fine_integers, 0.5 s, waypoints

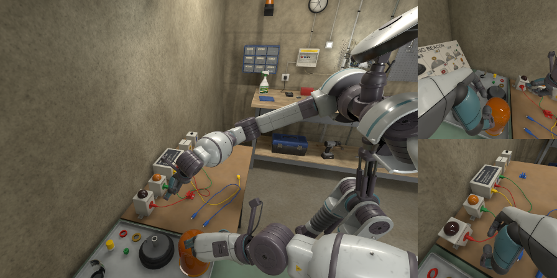R 814 125 111, 46 36 -81, -1 -91 -41, 12, tips 24 36 133, 26 81 135, 9 55 93. L 601 397 220, 22 -60 -77, -94 -34 0, 11, tips 24 -36 133, 26 -81 135, 8 -54 93. Base. Camera 543 801 803, 10 -87 -49, -99 -11 -1
81436,12539,11099,-26562,1553,-6424,1151,2425,3588,13318,2602,8088,13548,875,5471,9268,60141,39715,21956,21602,-15071,7769,1132,2363,-3582,13326,2624,-8082,13543,849,-5425,9265,0,0,0

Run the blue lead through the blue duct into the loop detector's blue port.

71795,8708,8485,-26684,-6552,-6368,1160,2447,3578,13320,2603,8094,13544,876,5474,9282,60147,39694,21965,21643,-15056,7769,1131,2364,-3589,13324,2542,-8154,13522,849,-5473,9229,4,-8,-1
